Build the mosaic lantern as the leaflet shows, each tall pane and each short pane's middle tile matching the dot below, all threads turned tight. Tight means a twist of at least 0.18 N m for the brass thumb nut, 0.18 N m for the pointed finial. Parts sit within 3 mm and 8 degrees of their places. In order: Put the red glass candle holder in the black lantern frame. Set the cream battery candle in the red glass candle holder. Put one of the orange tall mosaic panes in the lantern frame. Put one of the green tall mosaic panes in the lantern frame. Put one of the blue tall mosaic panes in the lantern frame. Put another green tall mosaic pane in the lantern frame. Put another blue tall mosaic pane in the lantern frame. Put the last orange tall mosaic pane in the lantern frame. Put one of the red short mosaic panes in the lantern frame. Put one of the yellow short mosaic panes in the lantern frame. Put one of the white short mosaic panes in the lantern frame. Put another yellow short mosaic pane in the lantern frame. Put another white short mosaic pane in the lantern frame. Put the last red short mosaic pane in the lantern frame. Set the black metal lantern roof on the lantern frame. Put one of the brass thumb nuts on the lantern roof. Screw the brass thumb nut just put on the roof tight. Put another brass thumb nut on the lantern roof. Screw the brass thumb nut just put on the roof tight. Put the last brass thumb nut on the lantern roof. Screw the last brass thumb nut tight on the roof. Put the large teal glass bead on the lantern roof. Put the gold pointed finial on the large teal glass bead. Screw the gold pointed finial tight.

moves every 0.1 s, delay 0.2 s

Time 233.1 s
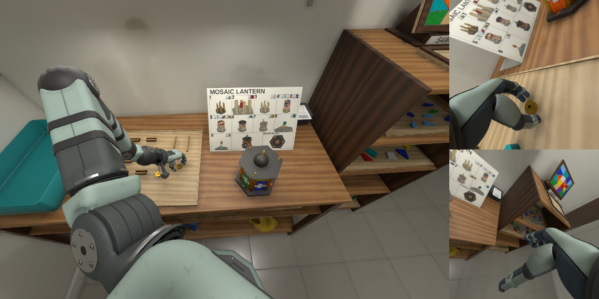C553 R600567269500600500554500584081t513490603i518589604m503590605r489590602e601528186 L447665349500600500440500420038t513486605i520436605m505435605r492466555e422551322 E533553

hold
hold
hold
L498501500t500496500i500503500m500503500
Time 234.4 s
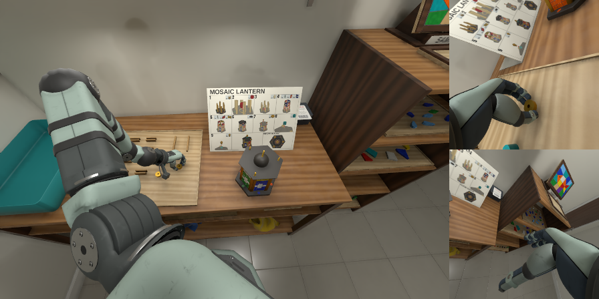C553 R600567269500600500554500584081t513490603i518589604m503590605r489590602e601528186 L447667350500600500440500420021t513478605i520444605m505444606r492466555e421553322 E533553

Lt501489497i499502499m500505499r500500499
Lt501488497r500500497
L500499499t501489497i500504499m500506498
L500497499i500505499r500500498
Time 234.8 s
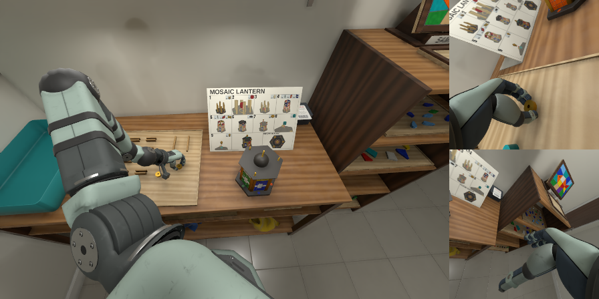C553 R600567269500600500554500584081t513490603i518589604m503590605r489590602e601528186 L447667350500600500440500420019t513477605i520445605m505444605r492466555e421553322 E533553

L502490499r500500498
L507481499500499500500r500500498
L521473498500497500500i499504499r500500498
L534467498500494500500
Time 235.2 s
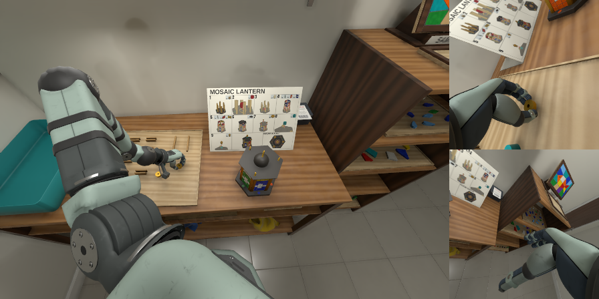C553 R600567269500600500554500584081t513490603i518589604m503590605r489590602e601528186 L448664350500600500440500420019t513476604i520446605m506444605r492466551e424548321 E533553

L541464499500493500500r500500498
L543462499500493500500t501488497m499507497
L543462498500493500500t501487496i499505498m499508497r500499498
L543462498500493500500t501486496i499506498m500509497
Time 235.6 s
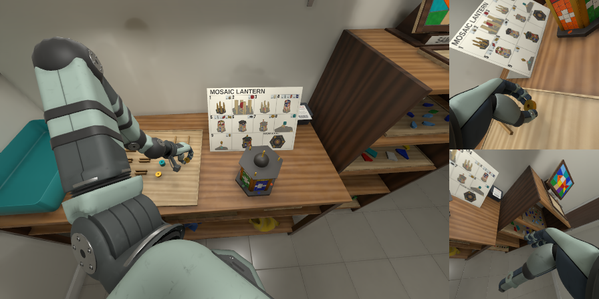C553 R600567269500600500554500584081t513490603i518589604m503590605r489590602e601528186 L463649350500600500448501415019t513476604i520446605m505444605r492466549e438532319 E533553

L544463498500492500500
L545464498500492500500t500486496r500499499
L547467499500492500500t500488497i499504499m499507497
L549471499500491500500t500489497
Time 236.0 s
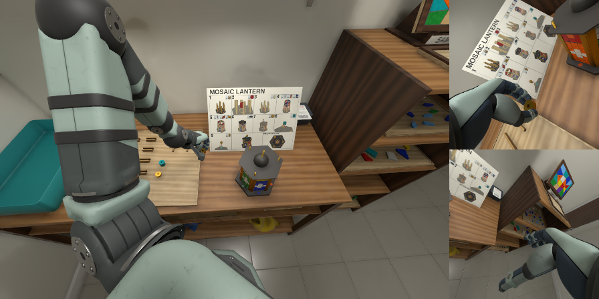C553 R600567269500600500554500584081t513490603i518589604m503590605r489590602e601528186 L482633349500600501458501409018t514476604i520446605m506445605r492465548e463517307 E533553

L551481499500491500500t499490497i500503499
L551491499500491499500t499489497i500504499m500506498
L547497500500491499500t499488497m500507498
L541500500500492499500t500486496i499505499m500508497e526510492
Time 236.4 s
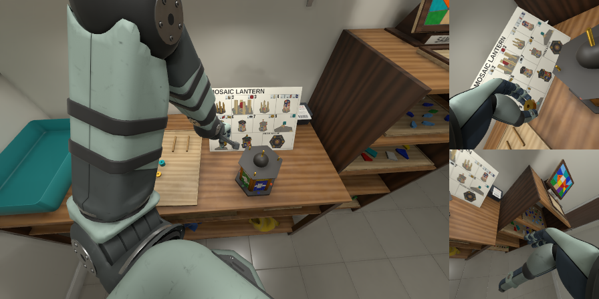C553 R600567269500600500554500584081t513490603i518589604m503590605r489590602e600528186 L504623350499600501470500405018t513476604i520446605m504445605r492464547e485514293 E533553

L533501499500494499500e513509502
L525503499500495500500e508509507
L513506499t500488497i499504499e505508510
L504509499t499491497i500503499m501507497e503507511
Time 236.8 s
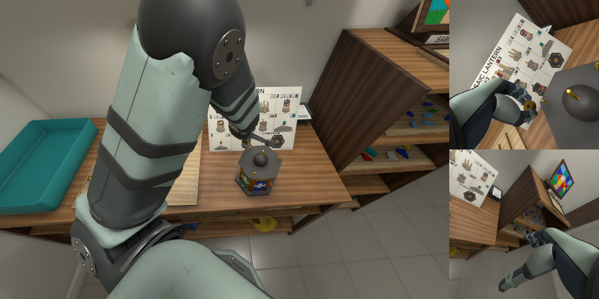C553 R600567269500600500554500584081t513490603i518589604m503590605r489590602e600528186 L522623349500600500480500402018t513476604i520446605m504445605r492464547e493518292 E533553

L500506500500500499500
L499502500
Lt500489498
hold
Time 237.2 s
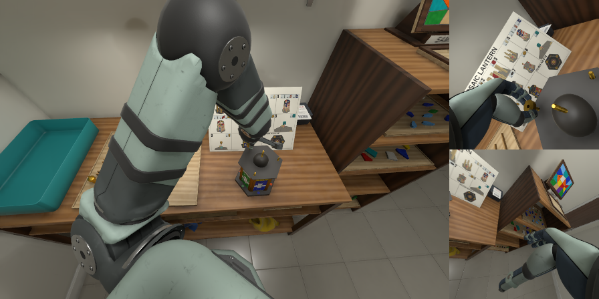C553 R600567269500600500554500584081t513490603i518589604m503590605r489590602e600528186 L525626349500600500482500402018t513477604i520446605m506445605r492464547e494520295 E533553

hold
hold
hold
hold
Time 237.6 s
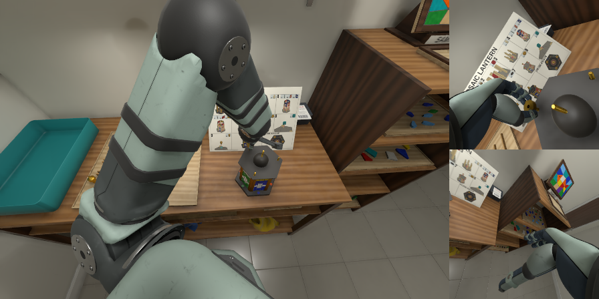C553 R600567269500600500554500584081t513490603i518589604m503590605r489590602e600528186 L525626349500600500482500402018t513477605i520446605m506445605r492464547e494520295 E533553

hold
L497500500
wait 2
L498499500
hold
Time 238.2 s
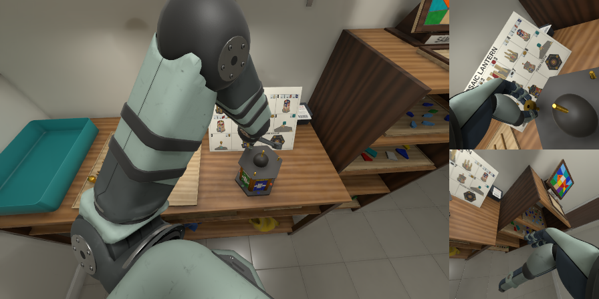C553 R600567269500600500554500584081t513490603i518589604m503590605r489590602e600528186 L524626349500600500482500402018t513477605i520446605m506445605r492464547e494520295 E533553

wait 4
L499500500499500501500
L500501501499500502500
L499502501
hold
L498502499
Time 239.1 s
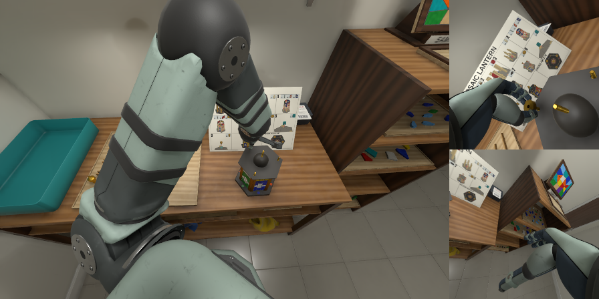C553 R600567269500600500554500584081t513490603i518589604m503590605r489590602e600528186 L525627350498600499482499402018t513476605i520446605m506445605r492464547e494521295 E533553

L499503499
L499503499
L499502500
Lt501489497m499507497
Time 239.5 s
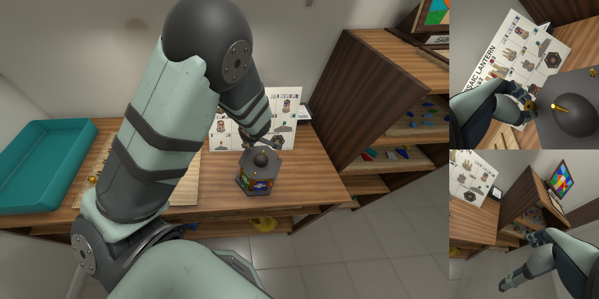C553 R600567269500600500554500584081t513490603i518589604m503590605r489590602e600528186 L524628349498600499482499402018t513476605i520446605m506445605r492464547e495521296 E533553

hold
hold
L498502499t501488496m500507497
L499504500
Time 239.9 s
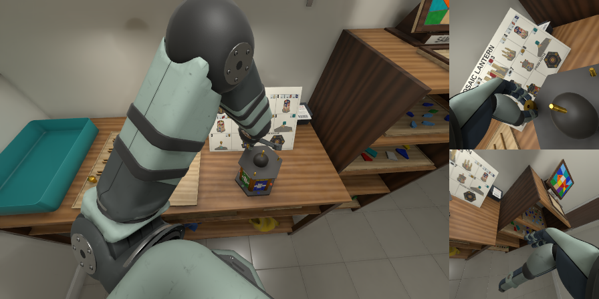C553 R600567269500600500554500584081t513490603i518589604m503590605r489590602e600528186 L524629350498600499482499402018t514476605i520446605m505445605r492464547e495522296 E533553

L499505500m500508497
L499504500t499488497i499504499
hold
L499500500500502500500t499487496
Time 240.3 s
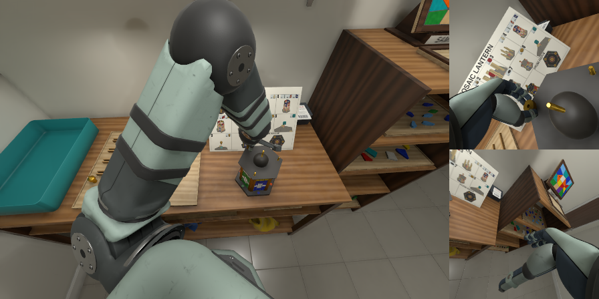C553 R600567269500600500554500584081t513490603i518589604m503590605r489590602e600528186 L524631349498600499482499402018t514476604i520446605m505445605r492464547e496523297 E533553

L499500499500512500500t499487497i499503500
L498500499500525500500
L498500498499537500500
L498500498499545500500
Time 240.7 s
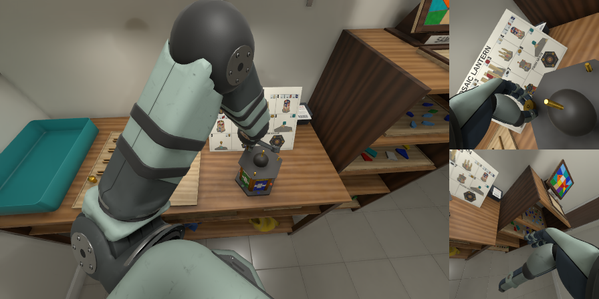C553 R600567269500600500554500584081t513490603i518589604m503590605r489590602e600528186 L524631350498600500469499405018t514476605i520446605m505446605r492464547e492522300 E533553

L498501498500548500500t499486496i500505498m500508497
L498500497500549499500t499487496i500504498
L498500497500550499500t499486495i499505498
L498500498500549500500t499485495m500510496
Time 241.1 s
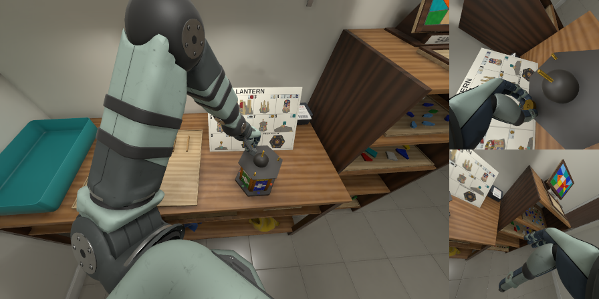C553 R600567269500600500554500584081t513490603i518589604m503590605r489590602e601528185 L525631349498600501416498445017t514476605i520446605m505445605r492464547e476524311 E533553

L498500498500549500500t500484495i499506499m500511496
L498500499500549500500
L497500499500548500500
L497500499500548500500
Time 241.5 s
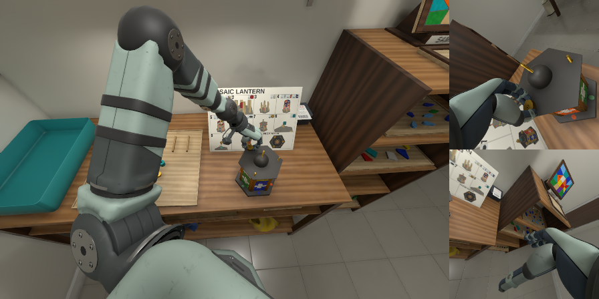C553 R600567269500600500554500584081t513490603i518589604m503590605r489590602e601528185 L524631349499600502402499517017t513475604i520446605m505445605r492464547e472532320 E533553

L497500499500548500500
L497500499500549500500
L497500499500549501500
L496500499500548501500
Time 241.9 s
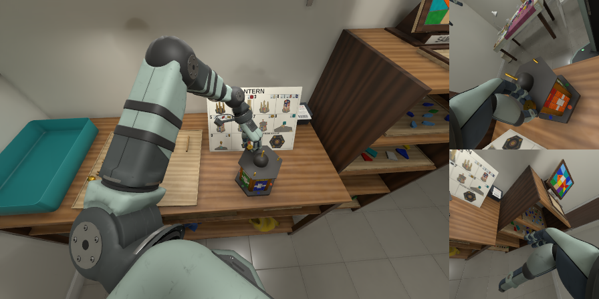C553 R600567269500600500554500584081t513490603i518589604m503590605r489590602e600528185 L523631349501600502440499580017t513475604i520447605m505445605r492464547e477545326 E533553

L496500499500548501500
L497500499500548501500
L497500499500549501500
L497500499500548501500e526512490
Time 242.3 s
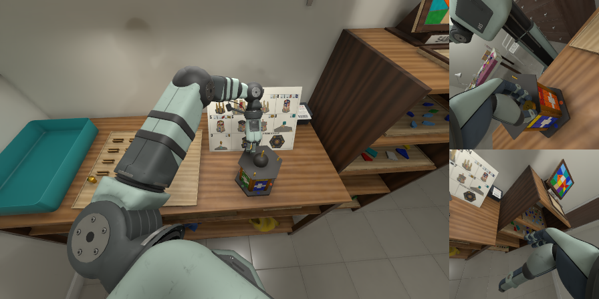C553 R599567269500600500554500584081t513490603i518589604m503590605r489590602e600528185 L523631349502600501511498599017t513476605i520448605m505445605r492464547e485559328 E533553

L498500499500548500500e531500483
L498500499500547500500e533493478
L498500499500540501500e529494478
L498500499500530501500e524498481
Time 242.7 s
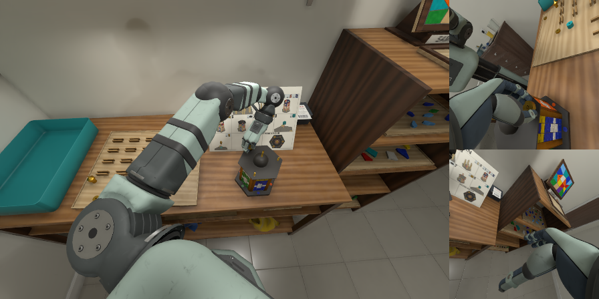C553 R599567269500600500554500584081t513490603i518589604m503590605r489590602e600528185 L523631349503600500575498566017t513476605i520448605m505446605r492464547e497560321 E533553

L497500499500517500500
hold
hold
hold
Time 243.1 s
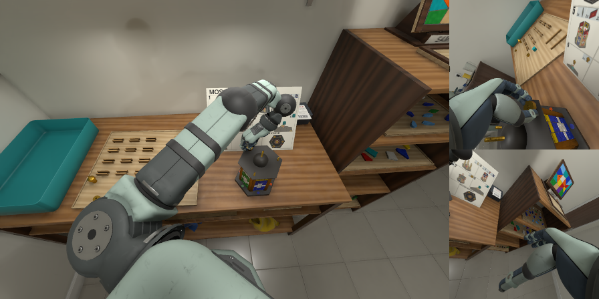C553 R599567269500600500554500584081t513490603i518589604m503590605r489590602e600528186 L523631350502600498594499533017t514477605i520448605m505447605r492464547e504559316 E533553

L497499499t498487496i500502499m499506497
Lt499495499i500501500m500502499
L497498499t500501500i500499500m501500500
L497497499501497500500m501500500
L497496498501487500500i500499500m500499500
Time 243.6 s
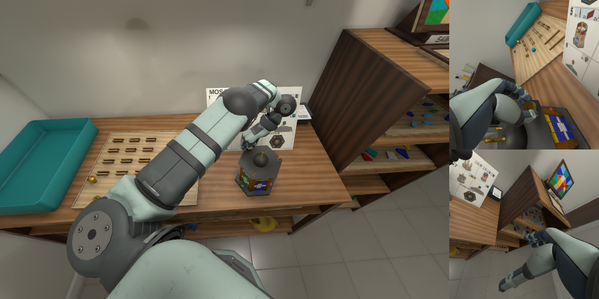C553 R599567269500600500554500584081t513490603i518589604m503590605r489590602e600528185 L523631349502600498594499533018t514478605i520448605m505446605r492464547e504559316 E533553

L497495498500474500500t500500499i500498500
L497495499500462500500t500502500i500497500m500497500
L497495499500453500500t500505499i500493500m500493500r500501502
L498496499500451499500i500492500r500501504
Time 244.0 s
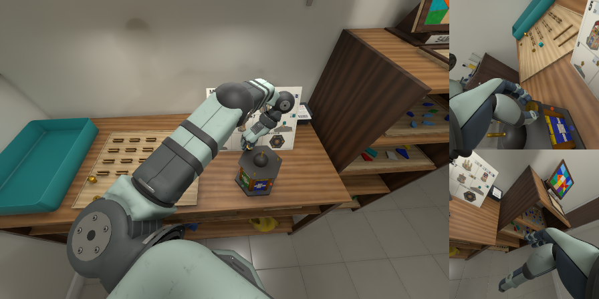C553 R599567269500600500554500584081t513490603i518589604m503590605r489590602e600528186 L523629349502600499582499558022t514480605i520446605m506445605r492464547e497556321 E533553

L498497498500451499500t499503500r500501504
L498499498500451500500m500498500r500501505
L499499498500450500500r500501505
L500499498500450500500
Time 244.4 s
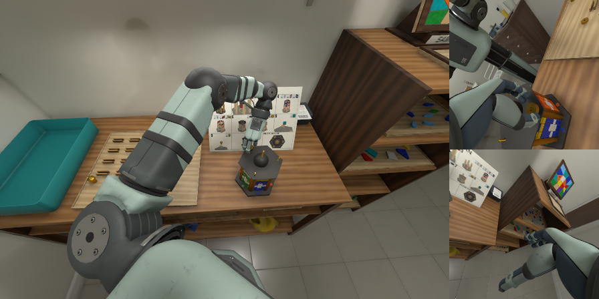C553 R600567269500600500554500584081t513490603i518589604m503590605r489590602e600528185 L523628349502600501520499598034t513484604i520438605m506438605r492466551e483551326 E533553

L500499499500451500500
L500499499501451500500
L500499498501451500500
L501499498500451499500
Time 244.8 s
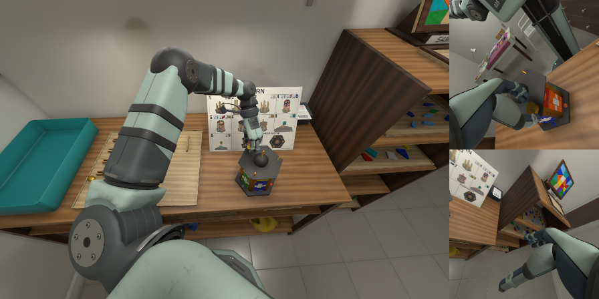C553 R600567269500600500554500584081t513490603i518589604m503590605r489590602e600528185 L523628349500600501445499584035t513485605i520437605m506438605r492466555e470541326 E533553

L501499499500451499500e474483492
L501499499501451500500
L501499499501451500500
L501499500501451500500
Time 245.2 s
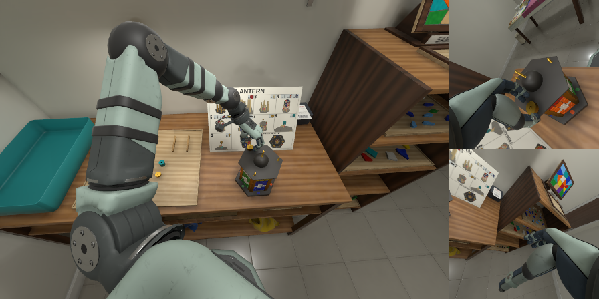C553 R600567269500600500554500584081t513490603i518589604m503590605r489590602e601528186 L524628348499600501403499522035t513485605i520437605m506438605r492466555e459532321 E533553

L501499501500451500500
L501500501500450500500
L501500501501450500500
L501499501501450500500
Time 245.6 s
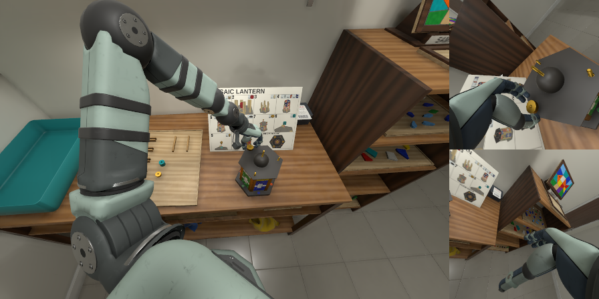C553 R600567269500600500554500584081t513490603i518589604m503590605r489590602e601528186 L524628349498600500414498449035t513485605i520437605m506438605r492466555e464525315 E533553

L501499501501450500500
L500499501500450500500
L500500501500450500500
L499500501500449500500
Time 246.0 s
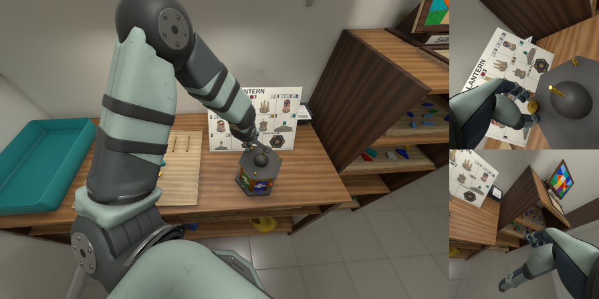C553 R600567269500600500554500584081t513490603i518589604m503590605r489590602e600528186 L524628349498600499473499404035t513485605i520437605m506438605r492466555e485523306 E533553

L498500501500450500500e533522496
L498500500500450501500
L498501499500449501500
L498501499500450500500
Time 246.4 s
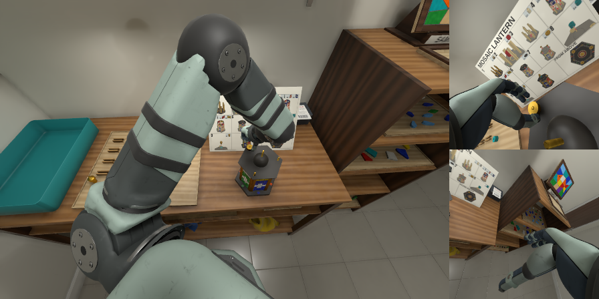C553 R600567269500600500554500584081t513490603i518589604m503590605r489590602e600528186 L524628350499600498548499412035t513485605i520437605m506438605r492466555e500531304 E533553

L497503499500452500500
L497504498500460500500
L498505498500469500500e518528497
L499503499500483500500
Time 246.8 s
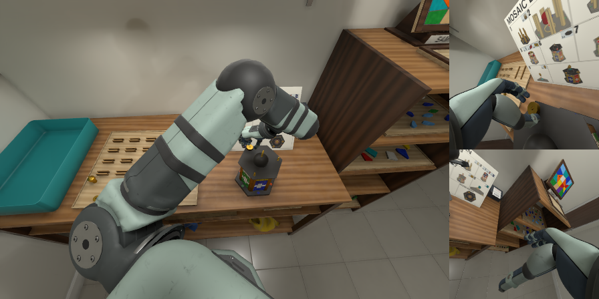C553 R599567269500600500554500584081t513490603i518589604m503590605r489590602e600528186 L523629350500600498595499469035t513485605i520437605m506438605r492466555e509546305 E533553

L499500499
hold
hold
hold
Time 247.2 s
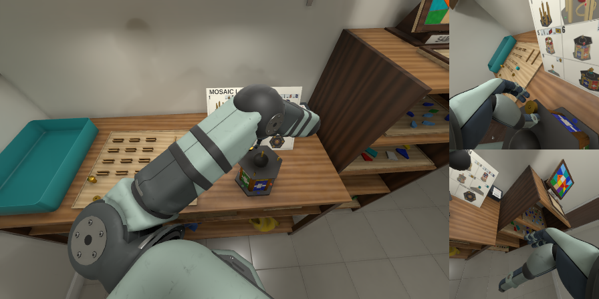C553 R599567269500600500554500584081t513490603i518589604m503590605r489590602e600528186 L524630350501600499599499490035t513485605i520437605m506438605r492466555e512549304 E533553

hold
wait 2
L497500499
hold
hold
